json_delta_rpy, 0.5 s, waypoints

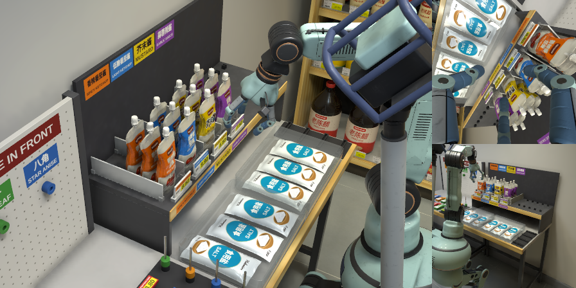R 349 131 384, 33 4 -94, 94 -1 33, 70, tips 0 -43 147, 37 22 147, -37 21 147. Base. Camera -116 1259 1214, 34 -72 -60, -89 -46 4

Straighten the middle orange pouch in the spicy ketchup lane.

{"arm": {"position": {"x": -16.0, "y": -6.8, "z": -5.0}, "rotation": {"roll": -2.4, "pitch": -0.7, "yaw": -0.7}, "thumb": {"thumb_x": 0.0, "thumb_y": -0.1, "thumb_z": 0.0}, "index": {"index_x": -0.3, "index_y": -0.1, "index_z": -0.1}, "middle": {"middle_x": 0.1, "middle_y": 0.0, "middle_z": -0.1}}, "base": {"forward": -0.5, "left": -0.1, "turn_left": 0.0}}
